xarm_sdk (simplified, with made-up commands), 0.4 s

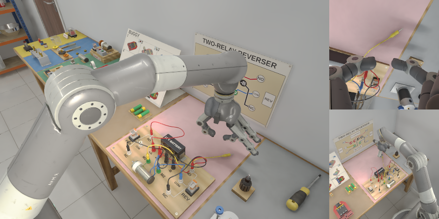R 697 -162 973, 1 -6 -100, 27 -96 6, 27, tips 0 -27 158, 30 123 159, 0 24 160, -30 125 157. Base. Camera 212 -388 1553, 52 54 -66, 70 -72 -3
arm.set_servo_cartesian([696.7, -161.7, 973.3, 176.7, 0.4, 15.6])
arm.set_gripper_position(152)
arm.move_thumb(0.0, -26.8, 158.0)
arm.move_index(30.3, 122.8, 158.7)
arm.move_middle(0.0, 23.7, 160.3)
arm.move_ring(-30.3, 124.7, 156.8)
base.move(0.0, 0.0, 0.0)

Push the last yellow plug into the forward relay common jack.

arm.set_servo_cartesian([724.1, -186.5, 916.9, 176.3, 0.1, 0.7])
arm.set_gripper_position(155)
arm.move_thumb(0.0, -25.8, 158.5)
arm.move_index(30.3, 125.2, 156.8)
arm.move_middle(0.0, 23.8, 160.2)
arm.move_ring(-30.3, 124.1, 157.2)
